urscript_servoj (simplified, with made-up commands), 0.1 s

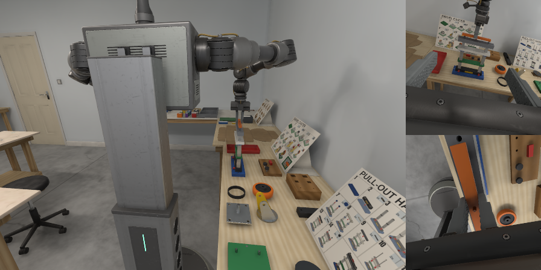R joints 97 54 -114 114 -71 -4 -31, 445 -373 1067, 0 0 -100, -1 -100 0, 17. L joints 82 47 -119 111 13 25 -113, 469 73 1182, 0 -99 -15, -100 0 0, 110. Torso joints 928. Base. Camera -643 -280 1353, 94 11 -33, 12 -99 -2
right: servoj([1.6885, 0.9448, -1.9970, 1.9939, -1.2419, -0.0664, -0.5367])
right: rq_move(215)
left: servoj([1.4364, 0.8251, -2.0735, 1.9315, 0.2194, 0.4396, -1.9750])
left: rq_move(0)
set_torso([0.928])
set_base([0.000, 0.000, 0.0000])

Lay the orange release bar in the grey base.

right: servoj([1.6862, 0.9480, -1.9973, 2.0044, -1.2418, -0.0720, -0.5302])
right: rq_move(255)
left: servoj([1.4362, 0.8257, -2.0736, 1.9314, 0.2197, 0.4404, -1.9752])
set_base([0.000, 0.000, -0.0001])
